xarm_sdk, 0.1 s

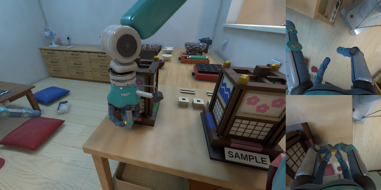R 390 -207 63, 0 0 -100, 35 94 0, 11, tips 0 -12 122, 12 0 123, 0 13 122, -12 0 123. L 415 60 125, 4 -20 -98, -98 -21 0, 27, tips 0 20 123, 96 0 108, 0 -20 123, -96 0 108. Base. Head -41 30. Camera 145 -59 316, 66 -57 -50, -65 -76 0
right.set_servo_cartesian([390.1, -207.3, 62.6, 179.8, 0.0, 159.8])
right.set_gripper_position(76)
right.move_thumb(0.0, -11.9, 122.4)
right.move_index(12.3, 0.0, 122.6)
right.move_middle(0.0, 12.8, 122.1)
right.move_ring(-12.3, 0.0, 122.6)
left.set_servo_cartesian([415.2, 60.3, 125.2, 179.9, -11.9, -78.0])
left.set_gripper_position(183)
left.move_thumb(0.0, 20.2, 122.8)
left.move_index(96.4, 0.0, 108.3)
left.move_middle(0.0, -20.3, 122.9)
left.move_ring(-96.3, 0.0, 108.5)
base.move(0.0, 0.0, 0.0)
head.move(-40.7, 29.9)

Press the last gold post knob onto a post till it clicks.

right.set_servo_cartesian([390.5, -210.9, 97.2, 179.8, 0.0, 159.8])
right.set_gripper_position(1)
right.move_thumb(0.0, 3.2, 113.3)
right.move_index(-10.0, 0.0, 108.1)
right.move_middle(0.0, -8.0, 108.9)
right.move_ring(9.5, 0.0, 108.9)
left.set_servo_cartesian([415.1, 60.3, 125.3, 179.9, -11.9, -78.0])
left.set_gripper_position(186)
left.move_thumb(0.0, 21.1, 122.7)
left.move_index(96.5, 0.0, 108.2)
left.move_middle(0.0, -20.5, 122.9)
left.move_ring(-96.2, 0.0, 108.6)
